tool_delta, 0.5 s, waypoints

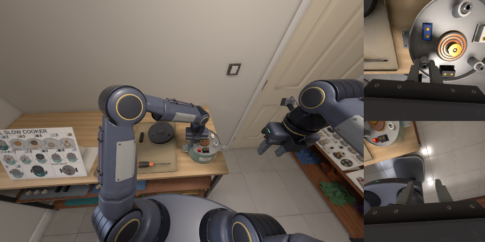R 295 370 200, 0 100 0, 99 0 -11, 48. L 75 593 370, 0 100 0, 100 0 -3, 20. Base. Camera 1592, 0 74 68, 100 0 0

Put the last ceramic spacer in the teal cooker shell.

R500500500 L500500507500500500515 B500500500
